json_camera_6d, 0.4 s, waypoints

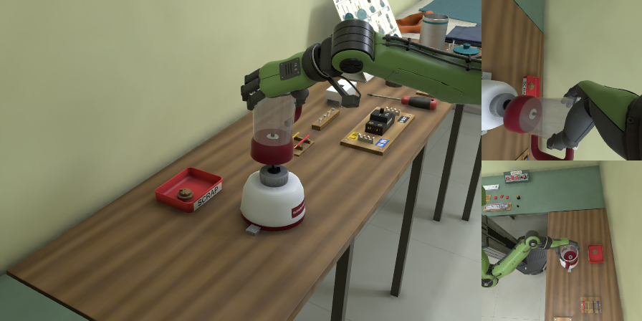R 67 -112 1061, -5 28 96, -100 3 -6, 75, tips 17 4 124, 20 94 125, 4 94 125, -13 91 121. Base. Camera 656, 0 -88 -48
{"arm": {"position": [0.067, -0.112, 1.061], "rotation": [0.048, 0.961, -0.273, -0.998, 0.033, -0.060], "gripper": 0.075, "thumb": [0.017, 0.004, 0.124], "index": [0.020, 0.094, 0.125], "middle": [0.004, 0.094, 0.125], "ring": [-0.013, 0.091, 0.121]}, "base": [0.000, 0.000, 0.000]}

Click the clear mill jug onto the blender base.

{"arm": {"position": [0.067, -0.093, 1.042], "rotation": [0.097, 0.958, -0.270, -0.991, 0.067, -0.118], "gripper": 0.061, "thumb": [0.018, 0.065, 0.105], "index": [0.020, 0.056, 0.121], "middle": [0.004, 0.074, 0.123], "ring": [-0.012, 0.081, 0.121]}, "base": [0.000, 0.000, 0.000]}
